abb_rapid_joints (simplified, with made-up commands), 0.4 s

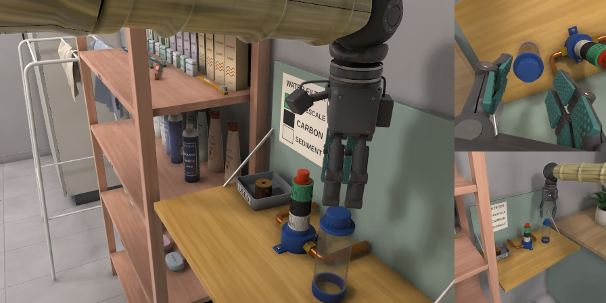R joints 137 50 29 70 -56 -81 -134, 815 -618 199, 1 0 -100, 69 72 0, 56. Torso joints 555. Camera 403 -951 482, 50 76 -42, 84 -55 0
MoveAbsJ [136.7,49.5,29.2,70.1,-55.8,-81.1,-133.9], v10, fine, tool0;
g_MoveTo 55.6;
Set_torso [555.1];

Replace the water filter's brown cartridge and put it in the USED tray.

MoveAbsJ [134.8,51.4,32.3,70.5,-58.4,-81.7,-159.8], v40, fine, tool0;
